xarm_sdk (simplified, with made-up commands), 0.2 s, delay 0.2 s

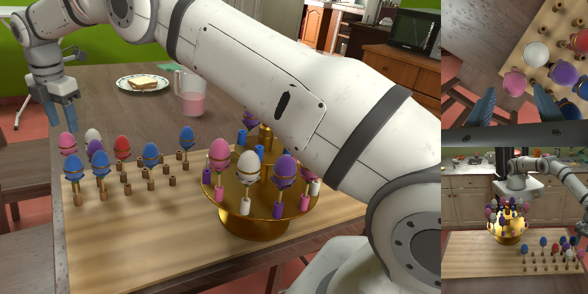R 809 -3 172, 3 -10 -99, -97 -26 0, 52. Base. Camera 77 297 535, 55 -68 -49, -75 -66 7
arm.set_servo_cartesian([809.2, -2.6, 172.3, 179.9, -5.9, -74.9])
arm.set_gripper_position(399)
base.move(0.0, 0.0, 0.0)

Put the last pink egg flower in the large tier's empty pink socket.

arm.set_servo_cartesian([810.2, -1.7, 137.7, 179.9, -6.0, -74.9])
base.move(0.2, 0.0, 0.0)
